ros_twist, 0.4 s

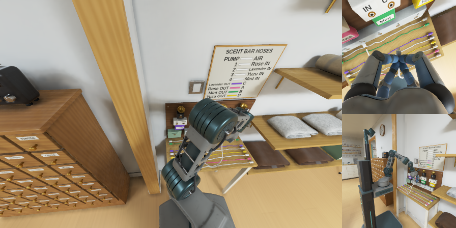R 454 -237 209, 34 -17 -92, -90 -36 -26, 7, tips 0 -15 156, 14 0 157, 0 11 158, -9 0 158. Base. Camera 24 154 812, 75 -8 -66, -11 -99 0

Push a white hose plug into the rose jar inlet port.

twist: {linear: {x: 0.015, y: 0.152, z: 0.039}, angular: {x: -0.06, y: 0.05, z: 0.56}}
gripper: {position: 0.000}
thumb: {thumb_x: 0.000, thumb_y: 0.000, thumb_z: 0.000}
index: {index_x: 0.000, index_y: 0.000, index_z: 0.000}
middle: {middle_x: 0.000, middle_y: 0.000, middle_z: 0.000}
ring: {ring_x: 0.000, ring_y: 0.000, ring_z: 0.000}
cmd_vel: {linear: {x: 0.000, y: 0.000}, angular: {z: 0.000}}
